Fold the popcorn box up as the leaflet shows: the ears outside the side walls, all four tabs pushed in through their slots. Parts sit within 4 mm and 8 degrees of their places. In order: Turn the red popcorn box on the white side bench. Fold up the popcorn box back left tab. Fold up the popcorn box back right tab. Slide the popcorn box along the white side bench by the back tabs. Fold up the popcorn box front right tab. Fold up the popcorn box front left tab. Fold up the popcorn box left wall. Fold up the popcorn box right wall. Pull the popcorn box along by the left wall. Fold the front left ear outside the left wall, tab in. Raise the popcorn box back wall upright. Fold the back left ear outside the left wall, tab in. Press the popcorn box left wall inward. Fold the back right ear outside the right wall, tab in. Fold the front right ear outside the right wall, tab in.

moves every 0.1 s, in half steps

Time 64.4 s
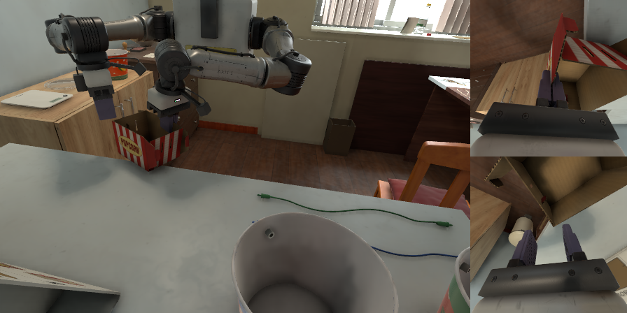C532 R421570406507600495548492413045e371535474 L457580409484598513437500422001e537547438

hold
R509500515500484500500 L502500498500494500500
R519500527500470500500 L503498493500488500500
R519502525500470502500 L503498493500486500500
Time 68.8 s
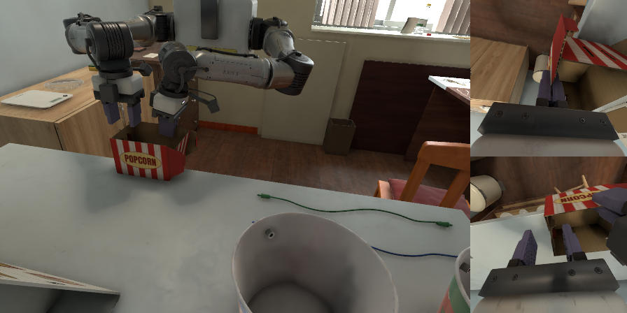C532 R434571398500600500598500482045e389533465 L458580401479598504482500402001e539547438

hold
R500524500500500498460
R502546500500500498460
R500536502500500500460
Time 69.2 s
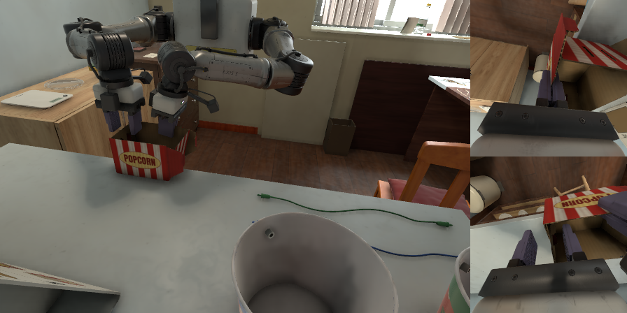C532 R434576398501600500598499481045e389536465 L458580401479598504482500402001e538547438

hold
R500500500500500500464
hold
R500500500
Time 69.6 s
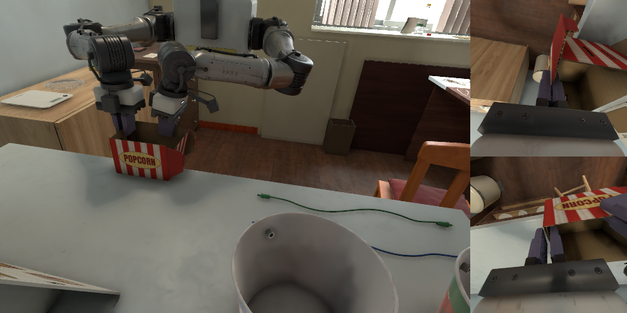C532 R434578398500600500598500481005e388537465 L458580401479598504482500402001e538547438

hold
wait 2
L500502500500500500539
hold
hold
